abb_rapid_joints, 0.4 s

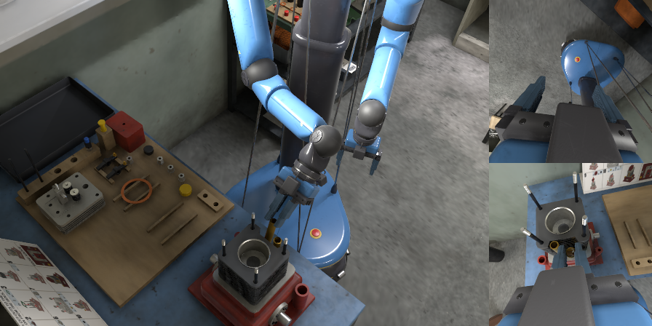R joints -48 19 85 -44 -86 66, 545 71 1014, 68 -29 -68, -38 -92 1, 19. L joints 1 -44 122 0 -79 -1, 160 217 844, 0 0 -100, 0 -100 0, 94. Torso joints 790. Base. Camera 1190 214 2040, -59 -21 -78, -35 94 2
T_ROB_R: MoveAbsJ [-48.2,19.0,85.2,-44.2,-86.3,66.2], vmax, fine, tool0;
T_ROB_R: g_MoveTo 19.1;
T_ROB_L: MoveAbsJ [1.0,-43.8,122.5,0.1,-78.5,-1.1], vmax, fine, tool0;
T_ROB_L: g_MoveTo 94.0;
Set_torso [789.9];
Set_base [0.0,0.0,0.0];

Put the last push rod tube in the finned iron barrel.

T_ROB_R: MoveAbsJ [-48.0,19.0,84.4,-44.3,-85.6,66.7], vmax, fine, tool0;
T_ROB_R: g_MoveTo 0.2;
T_ROB_L: MoveAbsJ [0.9,-43.9,122.5,0.1,-78.4,-1.0], vmax, fine, tool0;
Set_base [0.1,0.0,0.0];
